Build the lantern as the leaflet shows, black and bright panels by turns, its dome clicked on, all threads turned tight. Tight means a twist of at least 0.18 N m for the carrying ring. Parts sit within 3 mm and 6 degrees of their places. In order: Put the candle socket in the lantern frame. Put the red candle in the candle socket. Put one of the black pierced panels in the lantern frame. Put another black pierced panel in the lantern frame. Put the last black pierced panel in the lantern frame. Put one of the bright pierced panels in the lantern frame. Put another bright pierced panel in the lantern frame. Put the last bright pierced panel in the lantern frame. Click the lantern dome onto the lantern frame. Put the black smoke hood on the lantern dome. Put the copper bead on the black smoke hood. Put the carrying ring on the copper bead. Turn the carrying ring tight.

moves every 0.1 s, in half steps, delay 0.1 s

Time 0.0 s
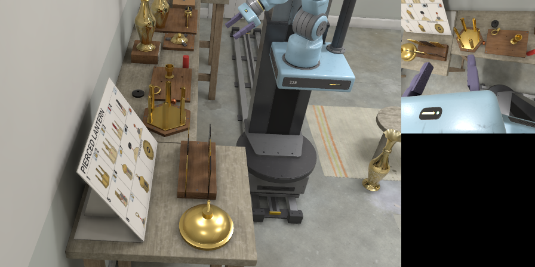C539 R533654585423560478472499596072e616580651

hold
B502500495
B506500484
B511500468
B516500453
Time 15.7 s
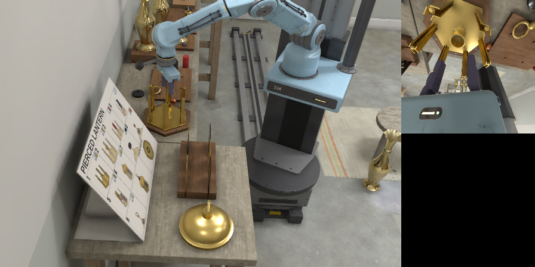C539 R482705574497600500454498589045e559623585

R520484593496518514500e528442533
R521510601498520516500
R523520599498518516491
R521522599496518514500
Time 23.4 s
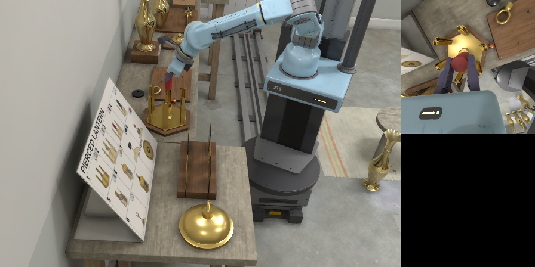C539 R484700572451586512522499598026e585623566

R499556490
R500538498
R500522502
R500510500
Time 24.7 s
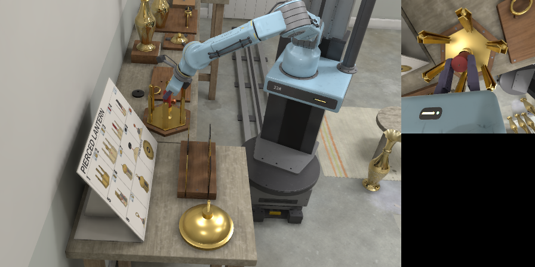C539 R484715569451586512522499598026e581632561

R500522500
hold
R500504500
R500504500500500500500
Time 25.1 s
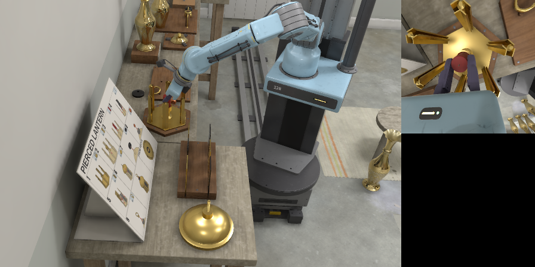C539 R484719569451586512522499598026e579634561

hold
hold
R500502500500500500510
R500502500500500500509
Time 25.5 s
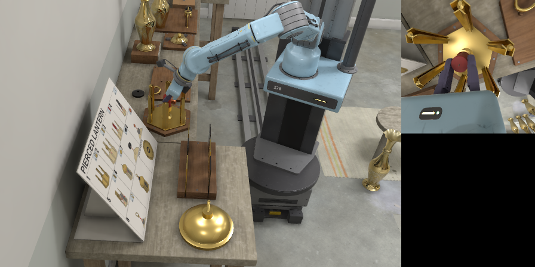C539 R484719569451586512522499598026e579634561

hold
R500500500
R500498500
R500482502
R502460504
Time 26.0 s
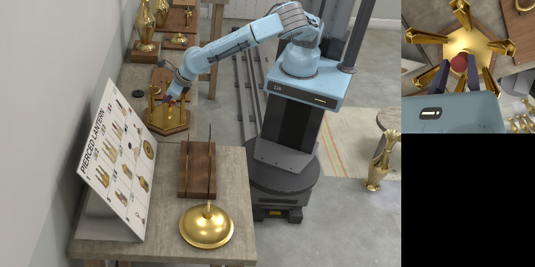C539 R484719569451586512522499598036e579634561

R502434502500498500500
R500414500500494500500
R503408494500482500500
R505414489500470502500
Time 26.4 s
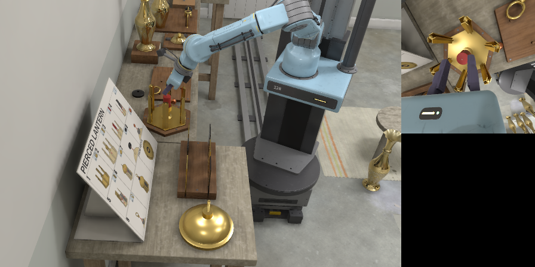C539 R484706569450586511520499598036e583627564

R513446475498464502500
R522478462498462502482
R527492457498462502500
R527496455498464502500
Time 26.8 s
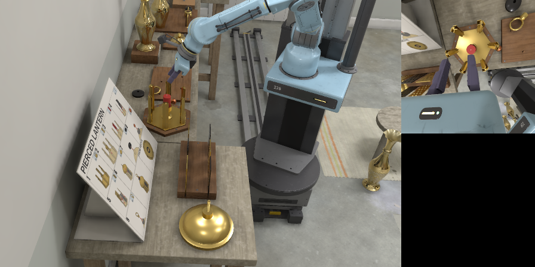C539 R487693564448585497494500600036e587614573

R527498455498464502500
R529498455498462502500
R529496457498462502500e487470543
R529496455498462500500e485474541
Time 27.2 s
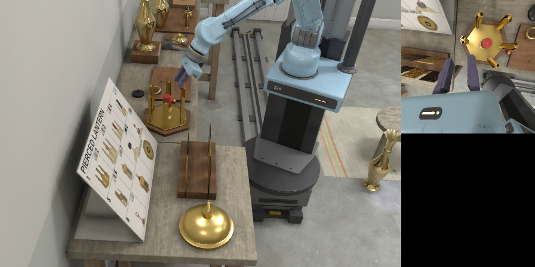C539 R493692554450585481466501594022e587607580

R529498455498462500500e484480536
R529498455498462502500e484484532
R529496455498464502500e485488530
R531496455498464502500e483492526
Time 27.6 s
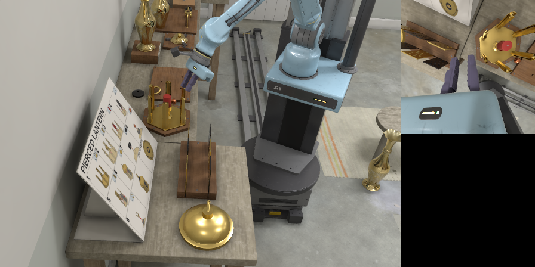C539 R501692543458584465438502578018e583601590

R531496457498462502500
R531496455498462502500
R531498455498462502500
R531498457498462500500
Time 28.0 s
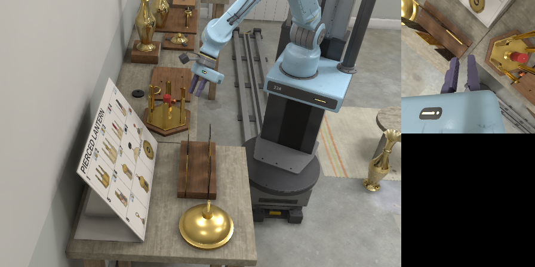C539 R507691535467583454421501561018e580601593

R531498459498464500500
R531498457498464502500
R531504459498462502500
R528514463498462502500
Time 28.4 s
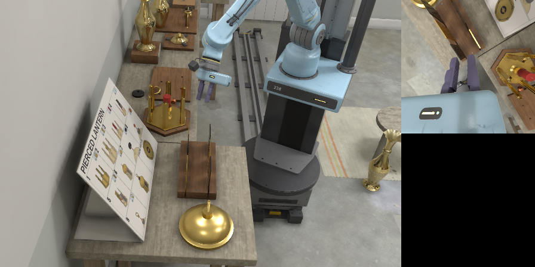C539 R515690524482582445405501533018e576602594

R521544474498464502500
R514570483498466500500
R505574492500474500500
R502560498500484500500
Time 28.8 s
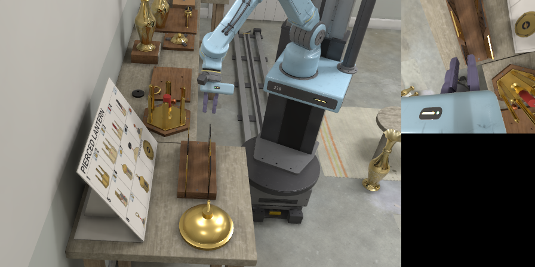C539 R519699519495581441400500509018e568608593

R502542500500492500500
R500524502
R502512500
hold
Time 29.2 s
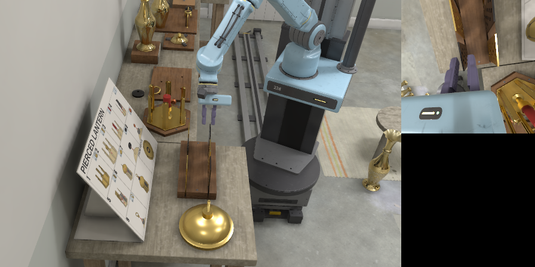C539 R519709519499581441400500501018e563613592

R500502500
hold
hold
R506510499
R512520497
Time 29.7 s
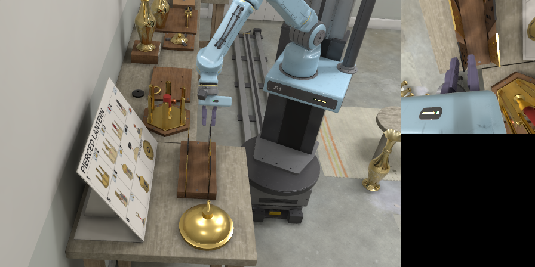C539 R519710519499581441400500501017e562613592

R513528493
R509530491
R509524489
R507516489
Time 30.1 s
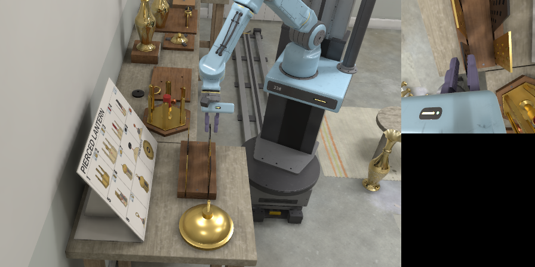C539 R522716517499581441400500501018e561616591

hold
hold
hold
R500500500500500500483
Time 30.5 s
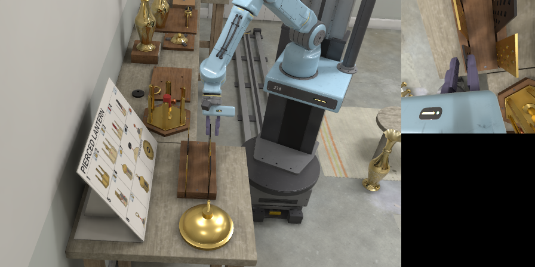C539 R523717516499581441400500501018e560617589

hold
hold
hold
hold
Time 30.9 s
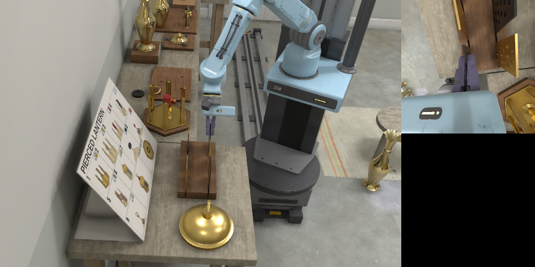C539 R523718516499581441400500501003e560617589

hold
hold
hold
R500482500
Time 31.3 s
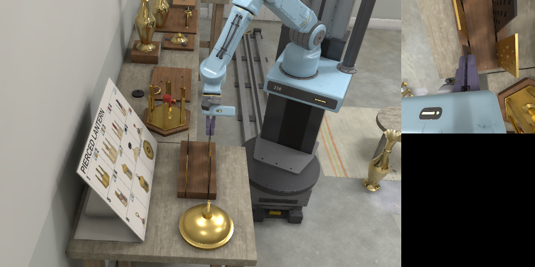C539 R523718516499581441400500501002e560617589

R500460500
R500432500498502502500
R498410500500506502500
R493402507500518500500
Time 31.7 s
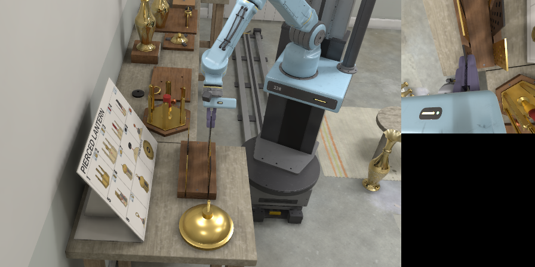C539 R522704516498581441400500504002e567610591

R487406513500530500500
R470422531500536500500
R455440545500536500500
R445452556500536500500
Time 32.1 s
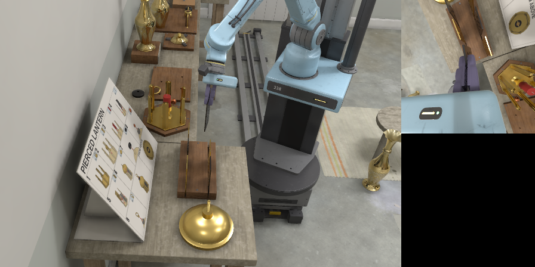C539 R518688521485581443403500524002e576602594

R443454560500538500500
R445454560500538500500
R443456562500538500500
R443454562500536500500
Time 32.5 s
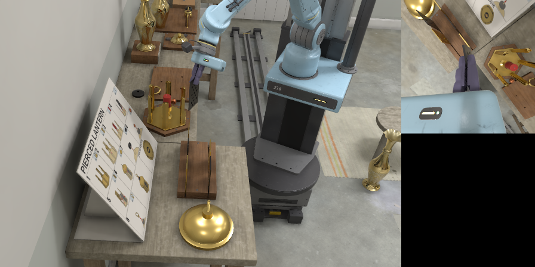C539 R505678534470581449414500551002e581598597

R445456560500536500500
R447464558500536500500
R454480553502538500500
R468522537502536500500
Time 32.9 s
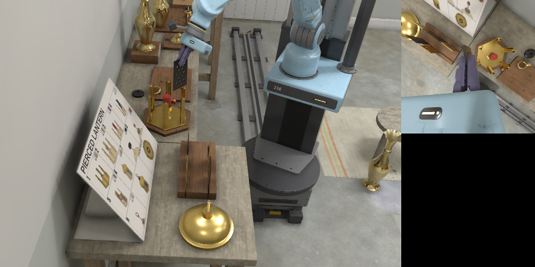C539 R493669547458581459431501573002e584596598

R482560520500532502500
R491572509500524502500e487522472
R498560504500516500500e486518478
R500538502500508500500e491512487
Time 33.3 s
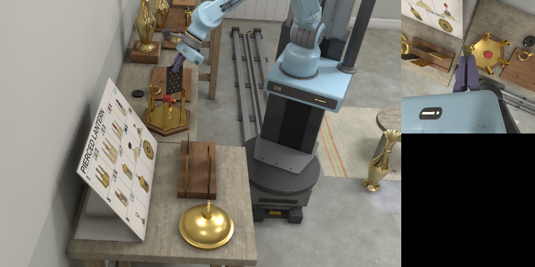C539 R489681551449581469448500586002e583600592

R502522498e493508493
R502510500e496502500
Re496502500
R500502502
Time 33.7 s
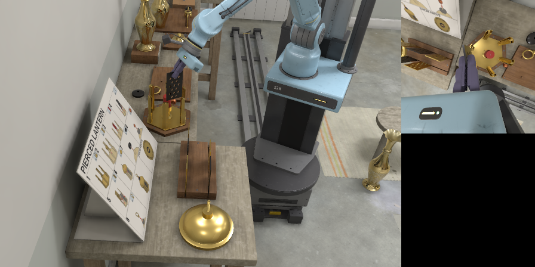C539 R490685551449581470450500587002e582602590

R500500500
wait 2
R502508502
R504518502
R504524500
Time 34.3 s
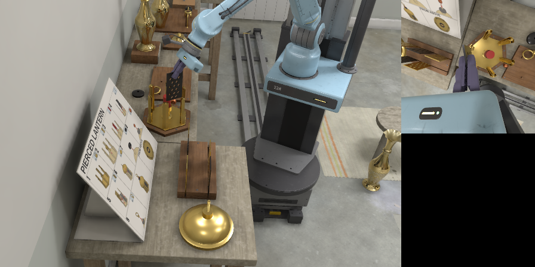C539 R490686552449581471450500587002e581602590

R502528498
R500544500
R500562500
R500572500
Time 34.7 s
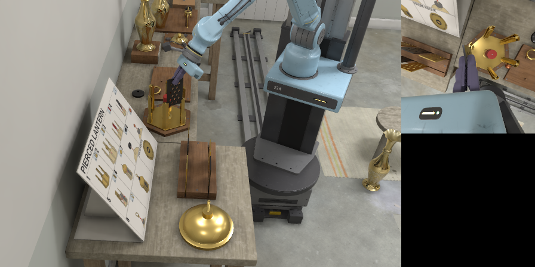C539 R490693552449581471450500587002e578604591

R500576500
R500570500
R500556500
R502540498
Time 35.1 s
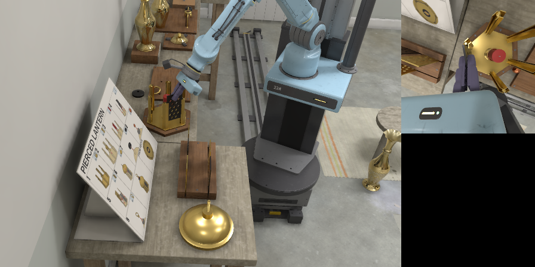C539 R490710552449581471450500587002e565609595

R502526498
R500512500
hold
R500504498
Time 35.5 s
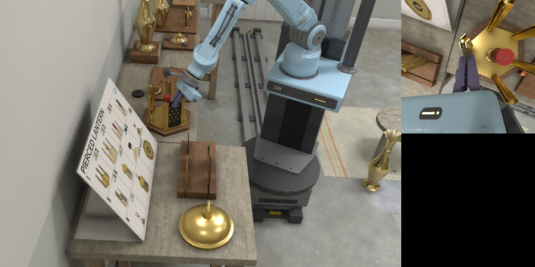C539 R490716552449581471451500587002e559612599

hold
R500504498500500500510
hold
hold
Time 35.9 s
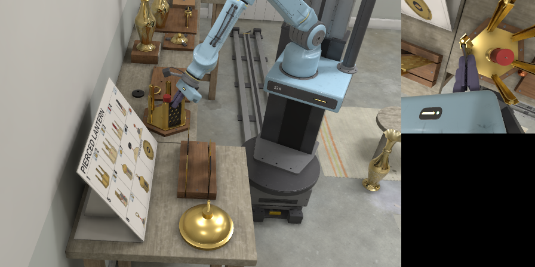C539 R490716552449581471451500587007e559612598

hold
R500498500
R500484504
R497464506
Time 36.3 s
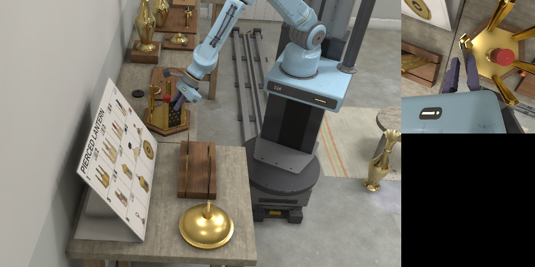C539 R490716552449581471450500587016e558612599

R497436506
R498412502500496500500e576464468
R503400492500484500500e561462495
R504410484500472500500
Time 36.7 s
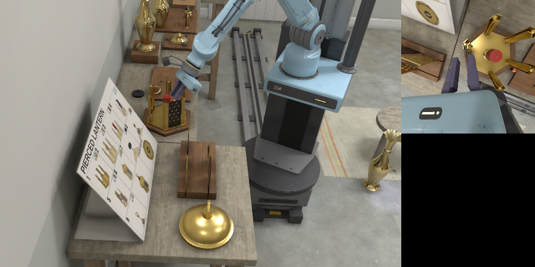C539 R490703552449581470449500586016e570606594

R509442459500466500500
R516474429500464500500
R520496412500464500500
R522502410498464502500
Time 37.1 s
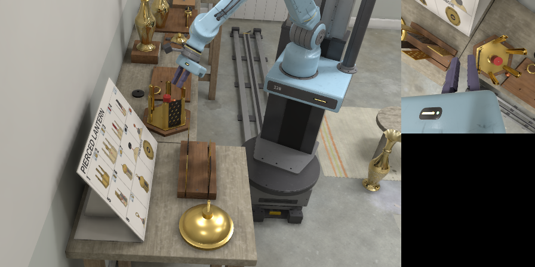C539 R492689543458581458430500571016e574602596

R522502408498462502500
R522500408498462500500
R522502408498462500500
R522504410498464500500
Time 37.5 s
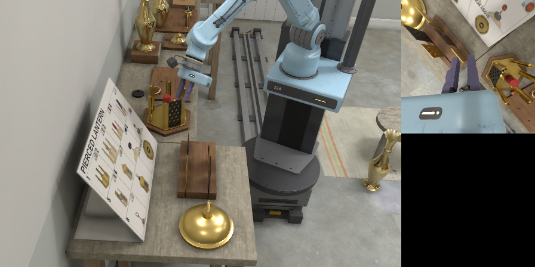C539 R498689520473580446411500545016e569610589

R522508414500464500500
R521518422500464502500
R516546443498464502500
R510572469498466500500
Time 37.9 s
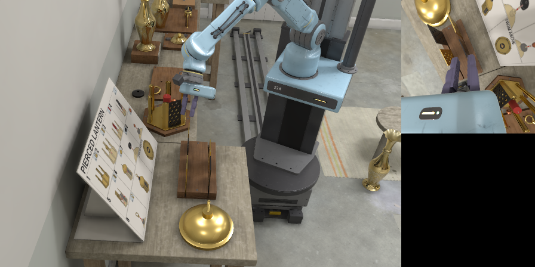C539 R502691504487580441402500522016e565618584

R503574488498474500500
R502562496498484500500e464538502
R502542500500492500500
R500524502
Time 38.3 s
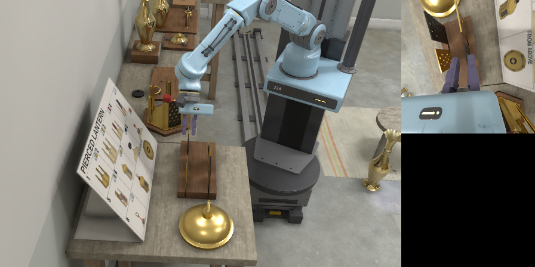C539 R503707499499579439400500502016e555630582

R502510500
R500506500
hold
R500500500
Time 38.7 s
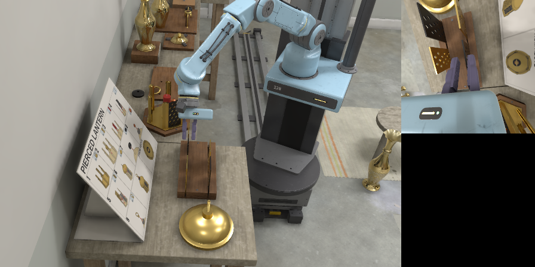C539 R504710499499579439400500501016e555630582

hold
hold
R502510498
R505522494
R503528488
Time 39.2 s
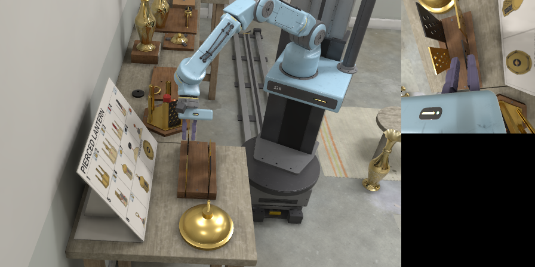C539 R504710499499579439400500501016e555631582

R504528486
R505524489
R505516491
R503506494
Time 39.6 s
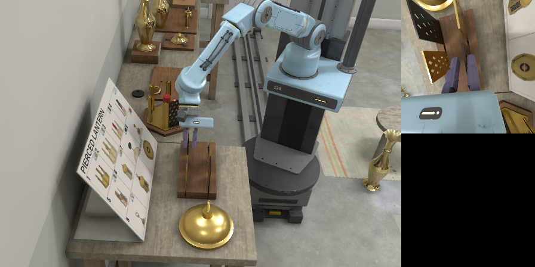C539 R505716497499579439400500501016e554635579

hold
hold
R500500500498500500484
hold
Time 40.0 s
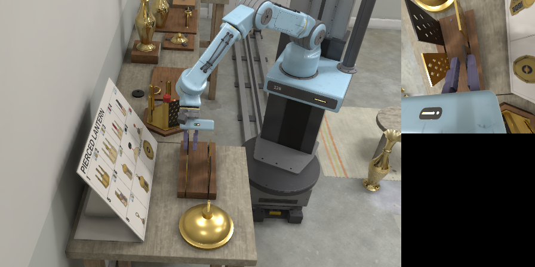C539 R505717496499579439400500501015e554635579

hold
hold
hold
hold
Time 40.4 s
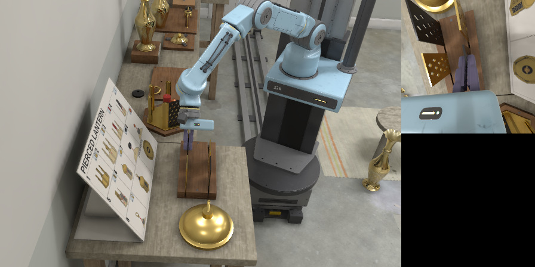C539 R505717496499579438400500501002e554635579

R500482500
R500458500
R500428500500502500500
R498406502500508500500
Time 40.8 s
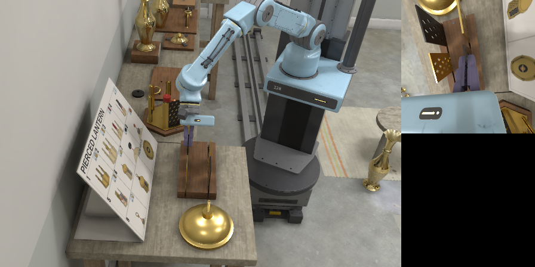C539 R505711496499579438400500502002e555633579

R498396502502518500500
R498394502500530500500
R495408511500536502500
R491426527500538502500
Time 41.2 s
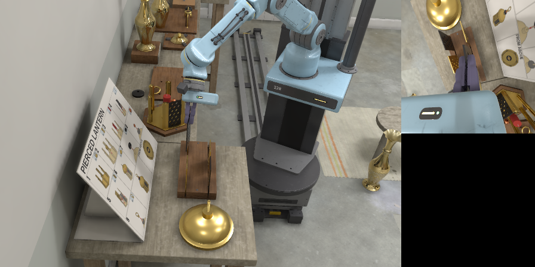C539 R505689497489579439402500518002e564622581

R489450541500538500500
R488472553500538500500
R487484561500538500500e534462518
R489486563500536500500
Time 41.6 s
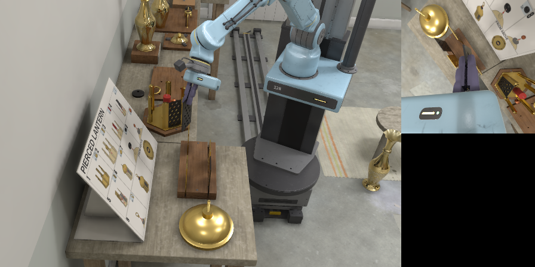C539 R502679506472579445411500546002e575611583

R487486565500538500500
R487488563502538500500
R489488563502538500500
R489488563500538500500
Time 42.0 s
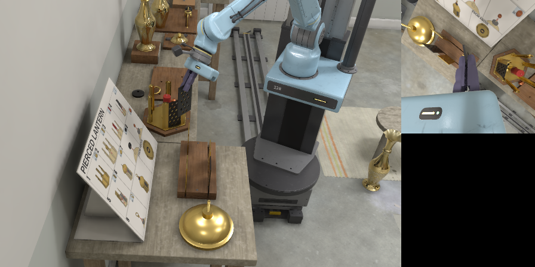C539 R499676522456579457431500572002e585604585

R489488563500538500500
R489488563500536500500
R489488565502538500500
R488488567502538500500
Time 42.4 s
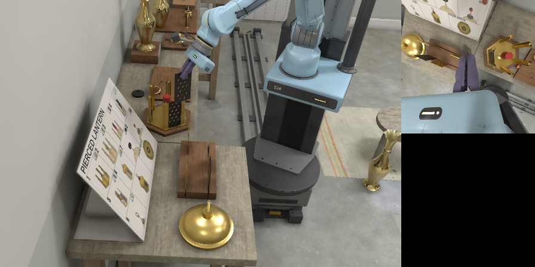C539 R496673537446579472454500589002e593602583

R491488565500538500500
R491488565500538500500
R491488563502538500500
R491490563502538500500
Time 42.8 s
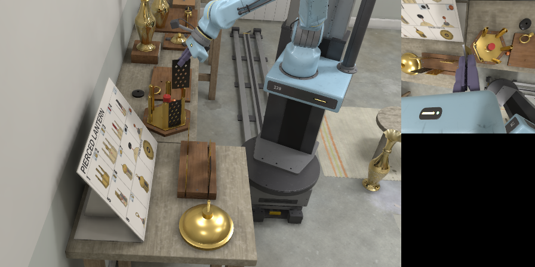C539 R494671550440579486478500597002e598603580

R491488565500538500500
R490488567500538500500
R491488565502538500500
R493488566502538500500e500518482
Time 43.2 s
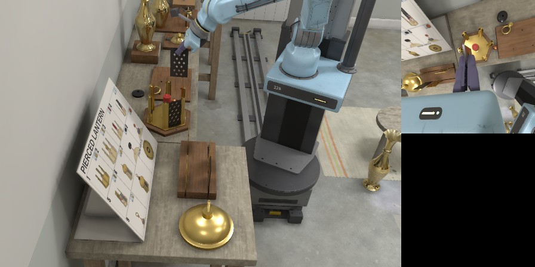C539 R492668566439579506510500599002e601608574

R493492562500536500500
R493504560500536500500
R495538542502536500500
R497568524502534500500
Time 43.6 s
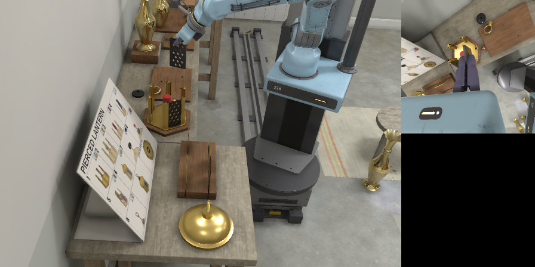C539 R491670578443579523538500593002e599614568

R499572512502526500500
R501560506500518500500
R502540500
R502524498500502500500
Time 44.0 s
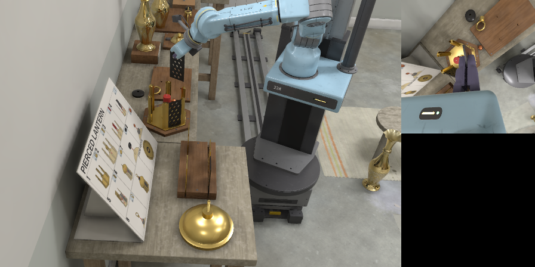C539 R490683580447579532550499586002e597623562

R502512500
hold
R500502500
hold
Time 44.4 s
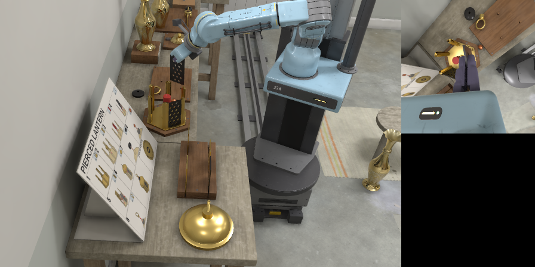C539 R491685580447579532551499586002e596625560

hold
R500498500
R500500500
R498506498
R496516498
R496518500
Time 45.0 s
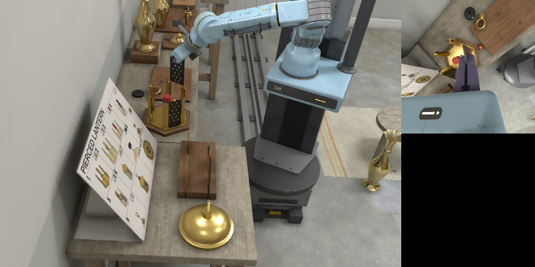C539 R490686579447579532551499586002e596626560

R498520500
R500528500
R500542500
R500554500e487516494
